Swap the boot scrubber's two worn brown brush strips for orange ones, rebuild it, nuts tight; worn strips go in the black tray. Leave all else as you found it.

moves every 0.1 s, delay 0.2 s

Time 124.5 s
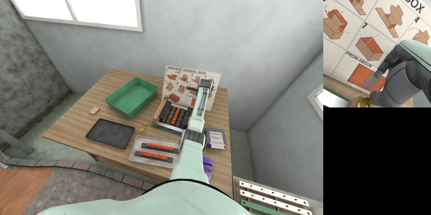C547 R569666432501600500539499592013t515535647i520582649m508552588r487549578e534624321 E528548

R496503476t504492502
R508502476t501491502
R518502484t497491501
R524501494t494494501
R523500506t493499500
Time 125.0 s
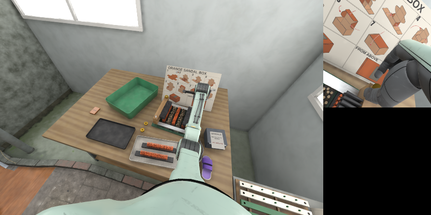C547 R569667423501600501540499592021t526527649i520582649m508552588r487549578e533632315 E528548

R517500516t494504499
R504500522t496507499
R491500523t500508499
R479500515t503508499
R473501503t506506500
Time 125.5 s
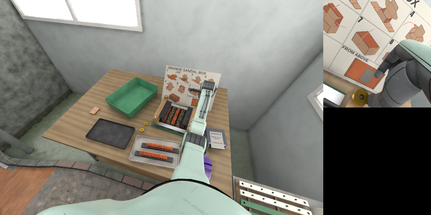C547 R574667431501600500539500592022t513527649i520582649m508552588r487549578e537624321 E528548

R476502490t507500501
R484502480t506495501
R498502476t503494501
R510501478t501495501
R519501486t498496500
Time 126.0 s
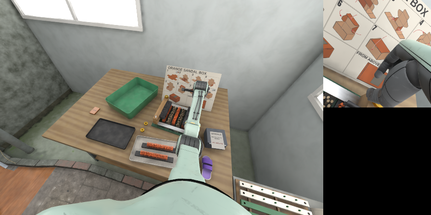C547 R565667427501600501540499592015t522533648i520582649m508552588r487549578e532629318 E528548

R523502496t497499500
R521501508t497503499
R515501518t498506499
R502500522
R489500521t502505500
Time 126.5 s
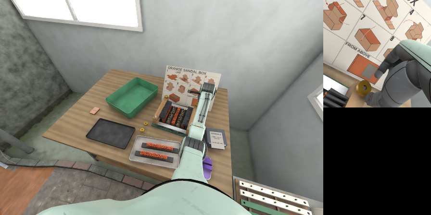C547 R574667425501600500540500592023t518525649i520582649m508552588r487549578e536630316 E528548

R479500513
R474501501t503500501
R479501488t503497501
R487501479t501495501
R500501478t499495500
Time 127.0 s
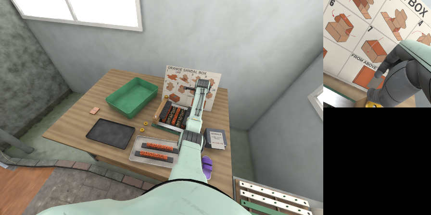C547 R567667431501600500539499592014t520534648i520582649m508552588r487549578e534625321 E528548

R510500480t498495500
R510500485t497498500
R503500491
R499500496
R498500499t500502500i500500501m500500501r500500501
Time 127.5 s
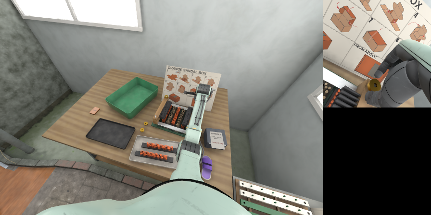C547 R567667421501600501540499592020t520528649i520582649m508552588r487549578e532634313 E528548

hold
Rm500501502
Rt500502500i500498500r500500501
Rt500505500i501495500
Ri501493500
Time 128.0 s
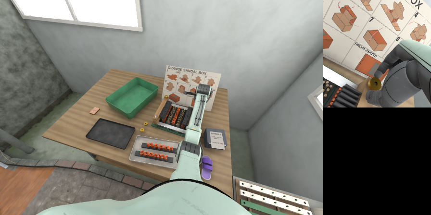C547 R567667421501600500540499592019t520530649i520582650m508553589r487549579e532634313 E528548

Rt500505500i501494500
Rt499500500i500498500
Rt500506498i501493498m500500499r500500499
Rt501512497i502488496m500499496r500500496
Rt501516496i502484495
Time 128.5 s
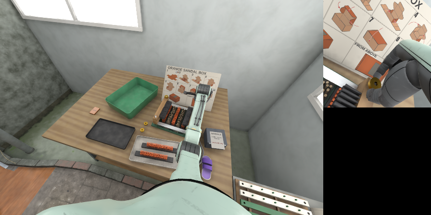C547 R567667421501600500540499592014t520533649i521578651m508553590r487549580e532634313 E528548

Rm500500496r500500496
Rt502516496m500500496r500500497
R500499500500499500500t501516496m500500496r500500497
R500499500500489500500m500500496r500500497
R500498500500478500500m500500496r500501497
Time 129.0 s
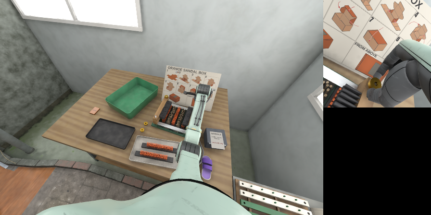C547 R567667421501600500539499592011t520534649i521576650m508552583r487549574e532634313 E528548

R501498500500473500500
R501497500500473500500m500500496r500501497
R501495500500482501500
R500493500m500501497r500501497
R497487499
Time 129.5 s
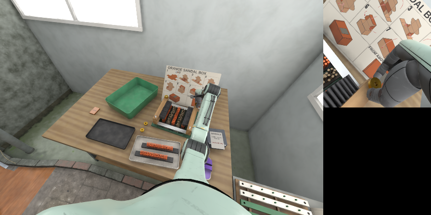C547 R567666421501600500500500600011t520534649i521576650m509553578r487550570e538631314 E528548

R492482499
R475487501500500500500
R456496502500499500500
R444502502
R442502502500499500500
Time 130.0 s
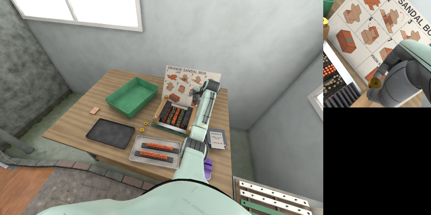C547 R556660421500600501496499600011t520534649i521576650m509554576r487551568e534632315 E528548

R443502502499498500500
R443502501499498500500
R443501502
R442502502500499501500
R442502502500498501500
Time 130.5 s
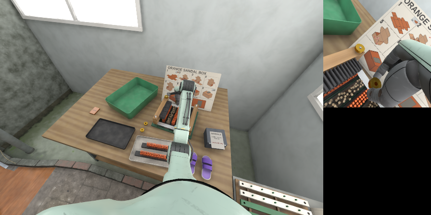C547 R527661422501600500494500600011t520534649i521576650m509554576r487551568e522636313 E528548

R443502501500498500500
R443504501500498500500
R445508501
R454520502
R466533502501499500500
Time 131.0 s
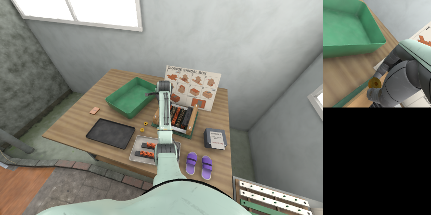C547 R493664422501600500491500600011t520534649i521576650m509554576r487551568e505637313 E528548

R482543500
R495547500
R501543500500500501500
R502533500
R502523500
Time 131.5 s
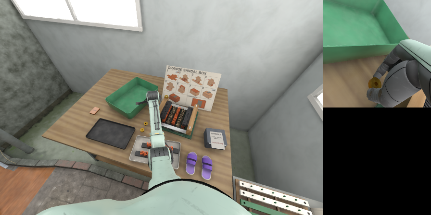C547 R483685423501600500490500600011t520534649i521576650m509554576r487551568e501640309 E528548

R501515499
R501507499
hold
hold
Rt501509498i501492498
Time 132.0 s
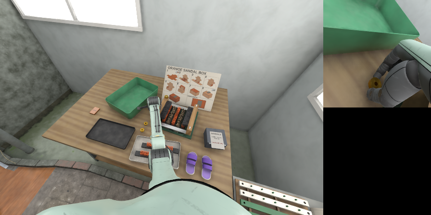C547 R483692423500600500490500600011t520534649i521576650m509554576r487551568e502641308 E528548

Rt500501500i500499500
Rt500499500i500501500
hold
Rt500499500i500501500
Rt500499500i500501500
Rt500495500i499505500
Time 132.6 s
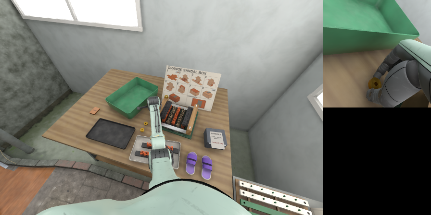C547 R483692423500600500490500600014t520533649i521577650m509554576r487551568e502641308 E528548

Rt500493500i499509500m500501504r500498505
Rt500492500i499510500m500498509r500497507
Rt500493500i499509500m500498509r500498509
Rt500494500i499506500m499499509r500500507
hold
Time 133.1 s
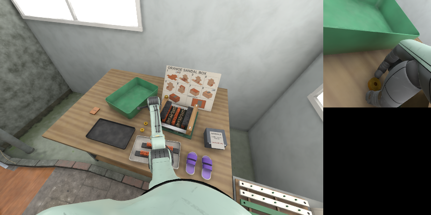C547 R483692423500600500490500600022t520528648i520585650m509553582r487548573e502641308 E528548

R501498500t500500501i500500501m499501504r500500503
R501487500t500506500i500496500m500500501r500500501
R501472500t501513498i502489498m500500497r500500497
R500459500t501518497i502484497
R504452502500504500500t500499500i500501500m500500501r500500501
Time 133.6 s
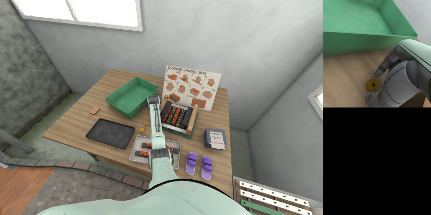C547 R483688423500600500490500600023t520527649i520586650m508552589r487548579e502641308 E528548

R511450507500511500500t499492502i499506502
R519456514500519500500t499489502
R526468519499526500500
R531480522499531500500
R534490524500533499500
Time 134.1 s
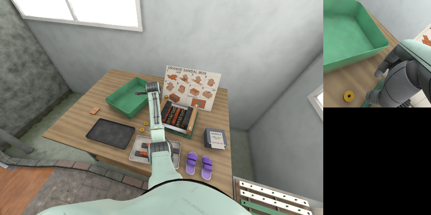C547 R489664427500600501512499599021t519528649i520585650m508552589r487548580e501636314 E528548

R533496523500532499500
R530498521500530499500
R527498518501527499500
R520499514501520499500
R514501509500514499500
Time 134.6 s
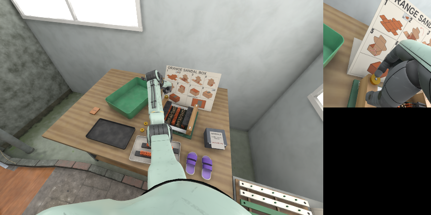C547 R506660439500600500565500576022t519528649i520585650m508552589r487549580e500621328 E528548

R507501505500507499500
hold
R500500500
hold
R500501500
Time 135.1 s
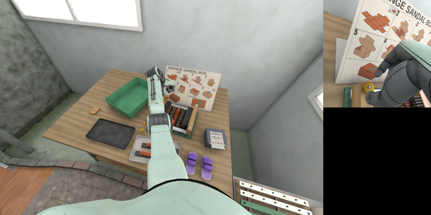C547 R511660443501600500577500564022t519528649i520585650m508552589r487549580e500610335 E528548

R500508500501501500500
R500515500
R500517499501500499500
R500514499502500498500
R499509499
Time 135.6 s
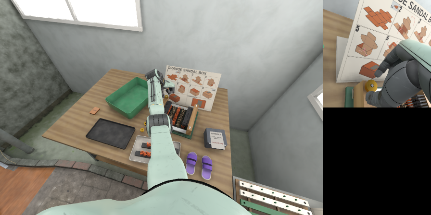C547 R511665443501600501577498563022t519528649i520585650m508552589r487549580e500612334 E528548

hold
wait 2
Rt500505500i500495500
Rt500506500i500494500
Rt500506500i500494500
Rt500505500i500494500
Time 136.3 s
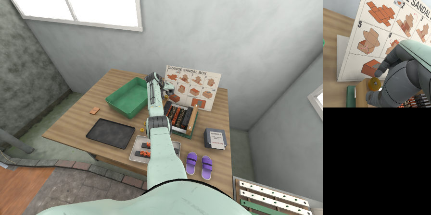C547 R511667443502600502578497563020t519529649i520583650m508552589r487549580e499613333 E528548

Rt500505500i500498500
Rt500505500
Rt500501499i500497499
Rt501512497i502484496m500500499r500500499
Rt503524492i505472491m500500496r500500496
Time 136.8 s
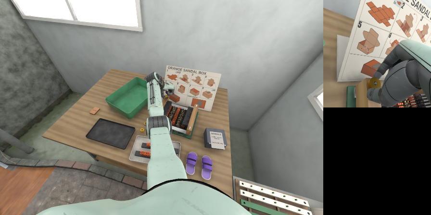C547 R511667443502600502578497563012t519535649i520579651m508552589r487549580e499613333 E528548

Rt504533487i507464485
R500500500500497500500t504533487i506466486m500500496r500500496
R500500500500491500500t504533487i506466486m500500496r500500497
R500500500501485500500m500500496r500500497
R500500500501481500500m500500496r500500497
R500500500500483500500m500500496r500501497
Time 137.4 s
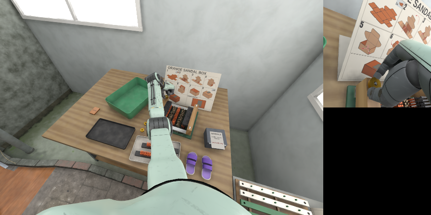C547 R511667443502600502573497568009t520536648i521576650m508552584r487549575e500615332 E528548

hold
Rm500500497r500501497
hold
Rm500501498r500501497
R500500500500493500500
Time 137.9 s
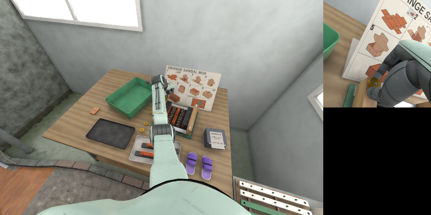C547 R511667443502600503557496582009t520537648i521576650m508552578r487550571e503621328 E528548

R500500500500481500500
R500500500500473500500m500501499r500501499
R500500500500471500500
R500500500500472501500
R500500500501472501500
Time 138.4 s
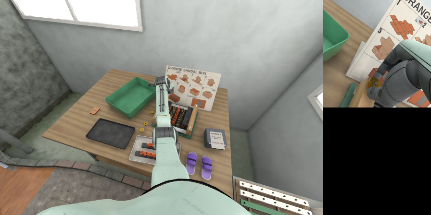C547 R511667443502600503535496593009t519537648i521577650m508553576r487551568e507624326 E528548

R500500500501472500500
R500500500500472500500
R500500501500472501500
R500500501500472501500
R500500500500474500500
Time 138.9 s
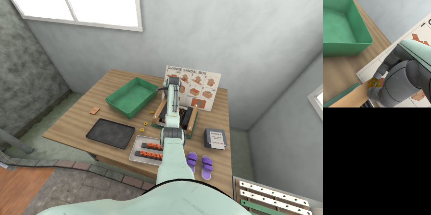C547 R511667443500600504482496598010t519536648i521576650m508554576r487551567e515623327 E528548

R500500500500476500500
R500500500500480500500
R500500500500488500500
hold
hold
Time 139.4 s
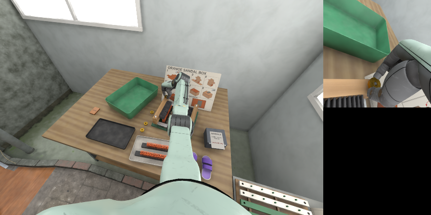C547 R511667443498600503439496579010t520536648i521576650m508554576r487551567e522610335 E528548

Rt503532488i506468487
R500500500498500499500t502516495i503484495
R499499501497502498500t500499500i500500501
R499499501498510499500i500501500
R500499500499518500500
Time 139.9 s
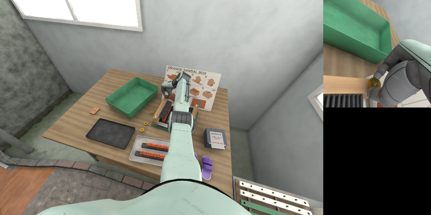C547 R511667443498600502437497577010t520536648i521576650m508554576r487551567e523607336 E528548

R500500500500518500500t501501499i500501499
R499500501500510499500t501500500i500501500
R499500502500503499500t501496500i499505500m500500501r500499501
R499500503t501495500i499506500m500499506r500498506
R501500505500502500500i499504500m500499505r500499507
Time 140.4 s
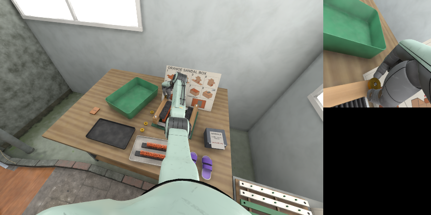C547 R511667443500600500456500590016t519532649i521579650m508554576r487551567e519614333 E528548

R508500512500509500500m500499509r500500508
R512499520501515500500i500499500m500500505r500499507
R506499523500516500500t500502500m500501505
R497500523500516500500t500505500m500500503r500499503
R486499516501517499500t501507499m500500503
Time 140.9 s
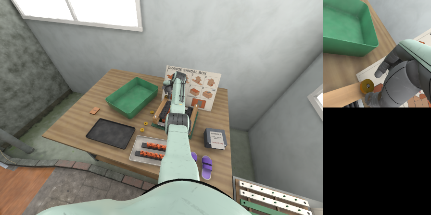C547 R514667450500600500471500596025t519524649i520584651m508553585r487549577e519605338 E528548

R477500507501517499500t503507499r500500501
R479501495501515500500t505505500m500500502
R488500486500514500500t506500501
R497501482500512500500t501499501
R504501480500507500500t499497501
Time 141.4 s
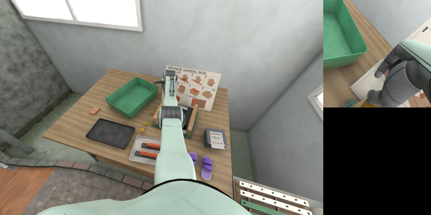C547 R507667453499600500501500600017t520532648i520583651m508553588r487549579e511610336 E528548

R511501480
R519501487499501499500t497496500
R524501496
R523501507t494499499
R517500518t494503499
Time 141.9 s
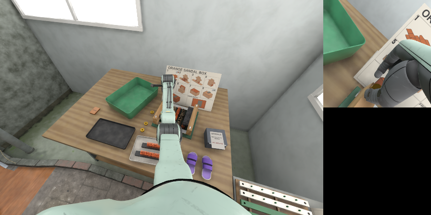C547 R511667445500600501511499599020t524529649i520583651m508552589r487549580e511620329 E528548

R505500523t496506499
R492499522t499506499
R481499513t502504500
R474499503t504502500
R477501491t506500501
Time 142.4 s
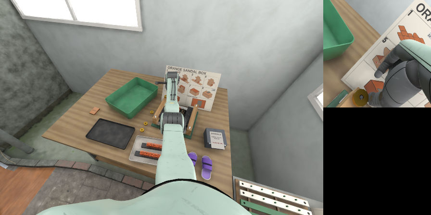C547 R516667453500600500511500599020t515529648i520583651m508552589r487549580e513607337 E528548

R485502481t506496501
R496503476t504494502
R508502477t501490502
R518501485t498491502
R525501495t496493501
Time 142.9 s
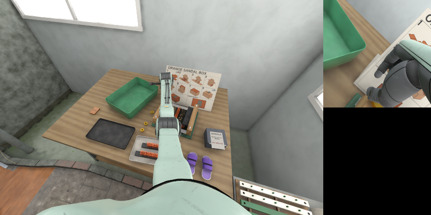C547 R507667448500600501510499599013t523535648i520583651m508552589r487549580e510616331 E528548

R523502507t494497500
R517501517t494502499
R505500522t496505499
R492499522t499507499
R480499513t501507499
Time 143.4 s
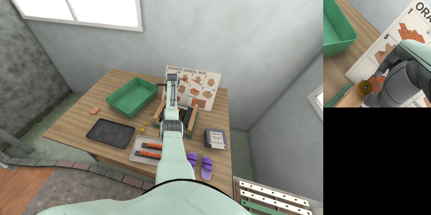C547 R517667450500600500510500599026t517522649i520583651m508552589r487549580e514611335 E528548

R473499502t504506499
R475501490t507503500
R484502480t507497501
R497503476t505494502
R510502477t502491502
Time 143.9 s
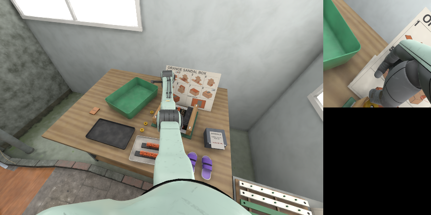C547 R508666452500600500510500599011t519538647i520583651m508552589r487549580e509613334 E528548

R519502485t499493501
R525502496t496495501
R522502508t493498500
R516501518t493502500
R504500522t495506499
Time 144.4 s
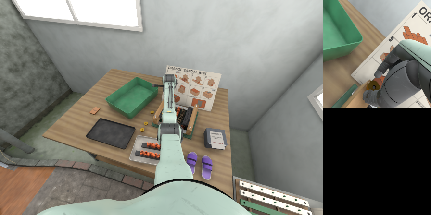C547 R515667446500600500511500599025t524523650i520583651m508552589r487549580e514618331 E528548

R491499522t499508499
R479499512t501507499
R472499500501500500500t504506499
R476501488t506502500
R486503479t506497501
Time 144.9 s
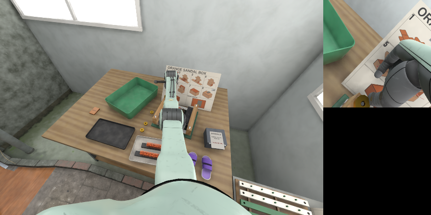C547 R513666454500600500510500599018t513531648i520583651m508552589r487549580e512605338 E528548

R499503476t504494502
R512502478t501491502
R521502486t499491502
R525502498t496493501
R521502510t495499500
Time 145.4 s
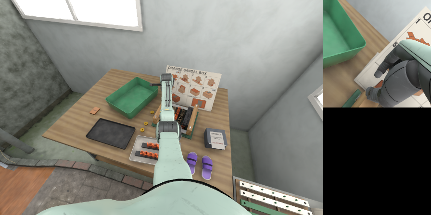C547 R510666446500600501510499599019t525530649i520583651m508552589r487549580e512620329 E528548

R514501519t496503499
R500501522t498505499
R486500520t500505499
R477499509t502504499
R474500497t504501500
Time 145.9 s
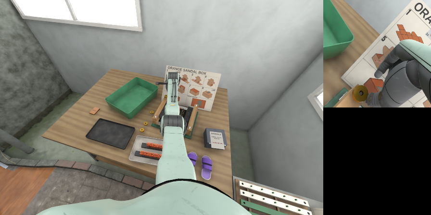C547 R516667453500600500510500599021t516528649i520583651m508552589r487549580e513606337 E528548

R480502485t504498501
R490502477t502496501
R504502476t500495501
R514502481
R515501486t498497500
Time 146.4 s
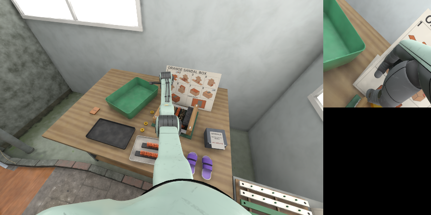C547 R507666448500600501510499599018t521531648i520583651m508552589r487549580e510618331 E528548

R509501490t497500500
R502501494t498501500
Rt499502500
R499500498
R499500499
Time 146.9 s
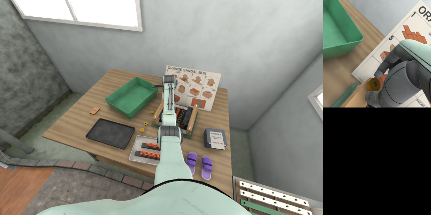C547 R511667443500600501510499599021t520528649i520583651m508552589r487549580e511623327 E528548

hold
hold
Rt500502500i501496500
Rt500505500i501493500
Ri501493500
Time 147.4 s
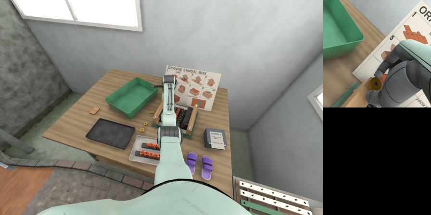C547 R511667443500600500510500599019t520529649i520583651m508552589r487549580e511623327 E528548

Rt500505500i501493500
Rt500501500i500498499
Rt500505499i501492498r500500499
Rt501511497i502487496m500500496r500500496
Rt501516496i502483495
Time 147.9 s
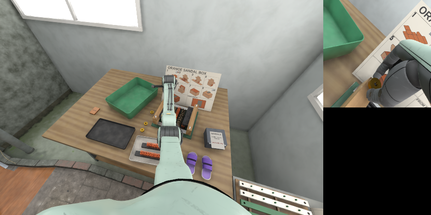C547 R511667443500600501510500599013t520533649i521577651m508553589r487549580e511623327 E528548

Rr500500496
Ri502483495m500500496r500500497
R501500499500497500500t502515496r500500497
R501499499500486500500m500500496r500500497
R501498499500476500500m500500496r500501497
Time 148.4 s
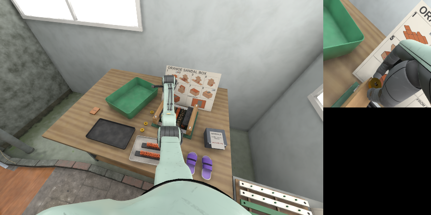C547 R511667443500600501509499600011t519535649i521576650m508553583r487549574e512623327 E528548

R501498499500472500500
R501497499500474500500m500500496r500501497
R501494500500485501500
R501490500m500501497r500501497
R500482499
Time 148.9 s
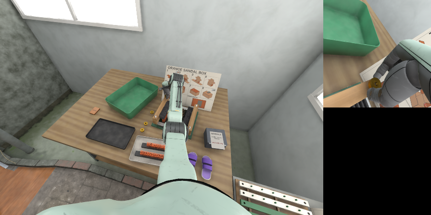C547 R511666442500600500469500595011t520535649i521576650m509553578r487550570e517619329 E528548

R494479498500502500500
R478491495500506500500
R463510491500511500500
R454525489500513500500
R455535489500513500500
